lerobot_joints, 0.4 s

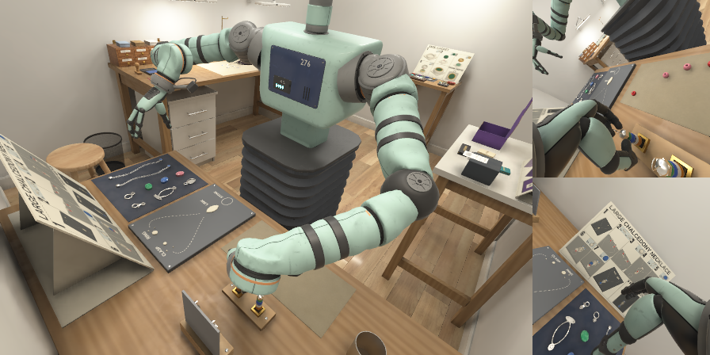R joints 43 66 -37 137 80 -107 103, 414 -216 219, 0 0 -100, 100 0 0, 81, tips 13 -10 103, 18 89 104, 3 90 105. L joints 53 50 -59 71 135 -88 -65, 473 223 55, 0 1 -100, 35 94 1, 11, tips 14 -23 90, 14 -56 92, 6 -36 61. Torso joints 303. Base. Camera 727 472 582, -63 -52 -57, -69 72 10
{"right_j1.pos": 42.6, "right_j2.pos": 66.4, "right_j3.pos": -37.1, "right_j4.pos": 136.6, "right_j5.pos": 79.5, "right_j6.pos": -107.5, "right_j7.pos": 102.6, "right_grip.pos": 100, "right_thumb_x.pos": 12.7, "right_thumb_y.pos": -10.3, "right_thumb_z.pos": 103.3, "right_index_x.pos": 17.8, "right_index_y.pos": 89.0, "right_index_z.pos": 104.3, "right_middle_x.pos": 3.4, "right_middle_y.pos": 89.6, "right_middle_z.pos": 105.3, "left_j1.pos": 53.4, "left_j2.pos": 49.8, "left_j3.pos": -59.0, "left_j4.pos": 71.1, "left_j5.pos": 135.0, "left_j6.pos": -88.1, "left_j7.pos": -65.4, "left_grip.pos": 13, "left_thumb_x.pos": 14.2, "left_thumb_y.pos": -22.6, "left_thumb_z.pos": 89.9, "left_index_x.pos": 14.5, "left_index_y.pos": -55.6, "left_index_z.pos": 91.5, "left_middle_x.pos": 5.5, "left_middle_y.pos": -36.2, "left_middle_z.pos": 61.2, "t1.pos": 302.5, "forward.pos": 0.0, "left.pos": 0.0, "turn_left.pos": 0.0}

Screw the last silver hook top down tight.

{"right_j1.pos": 42.7, "right_j2.pos": 66.4, "right_j3.pos": -37.1, "right_j4.pos": 136.5, "right_j5.pos": 79.6, "right_j6.pos": -107.5, "right_j7.pos": 102.6, "right_grip.pos": 100, "right_thumb_x.pos": 12.6, "right_thumb_y.pos": -10.3, "right_thumb_z.pos": 103.3, "right_index_x.pos": 17.8, "right_index_y.pos": 89.0, "right_index_z.pos": 104.3, "right_middle_x.pos": 3.4, "right_middle_y.pos": 89.6, "right_middle_z.pos": 105.3, "left_j1.pos": 46.9, "left_j2.pos": 63.3, "left_j3.pos": -63.2, "left_j4.pos": 95.1, "left_j5.pos": 100.2, "left_j6.pos": -43.8, "left_j7.pos": -17.3, "left_grip.pos": 13, "left_thumb_x.pos": 14.2, "left_thumb_y.pos": -22.7, "left_thumb_z.pos": 89.9, "left_index_x.pos": 14.3, "left_index_y.pos": -55.3, "left_index_z.pos": 91.5, "left_middle_x.pos": 5.5, "left_middle_y.pos": -36.8, "left_middle_z.pos": 62.0, "t1.pos": 302.1, "forward.pos": 0.0, "left.pos": 0.0, "turn_left.pos": 0.0}
